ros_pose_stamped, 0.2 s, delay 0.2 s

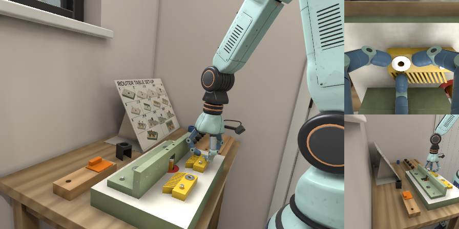R 234 -143 36, 0 0 -100, 59 81 1, 31, tips 0 -24 132, 21 11 132, -20 12 132. Base. Camera 167 481 312, 29 -93 -23, -94 -32 10
pose: {position: {x: 0.2340, y: -0.1431, z: 0.0356}, orientation: {x: 0.309, y: 0.951, z: 0.003, w: 0.000}}
gripper: {position: 0.0311}
thumb: {thumb_x: 0.0000, thumb_y: -0.0238, thumb_z: 0.1323}
index: {index_x: 0.0205, index_y: 0.0115, index_z: 0.1321}
middle: {middle_x: -0.0203, middle_y: 0.0116, middle_z: 0.1325}
base: {forward: 0.0000, left: 0.0000, turn_left: 0.000}

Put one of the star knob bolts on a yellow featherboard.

pose: {position: {x: 0.2344, y: -0.1450, z: 0.0508}, orientation: {x: 0.309, y: 0.951, z: 0.003, w: 0.000}}
gripper: {position: 0.0315}
thumb: {thumb_x: 0.0000, thumb_y: -0.0232, thumb_z: 0.1324}
index: {index_x: 0.0207, index_y: 0.0115, index_z: 0.1320}
middle: {middle_x: -0.0203, middle_y: 0.0112, middle_z: 0.1325}
